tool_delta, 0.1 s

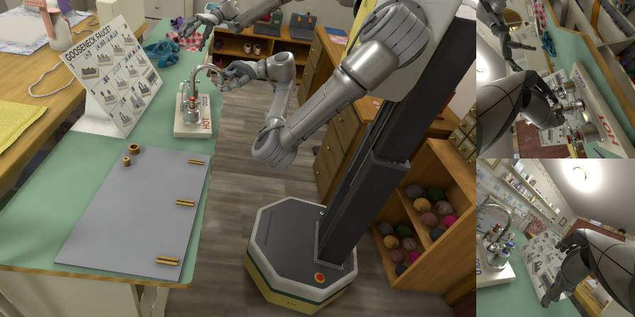R -128 447 1214, -40 79 -47, -51 -62 -60, 104, tips 9 -10 133, 25 112 135, 6 113 135, -11 113 131. L 1 501 966, -79 47 -40, 45 0 -89, 16, tips 15 -28 134, 16 -72 135, 7 -49 69, -11 -46 60. Base. Camera 1479, 8 66 75, 99 -12 0

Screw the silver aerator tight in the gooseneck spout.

R500501501500500500500t500500500i500500500m500500500r500500500 L500501501543499522507t499505499i500495500m499500506r500503507 B500500500
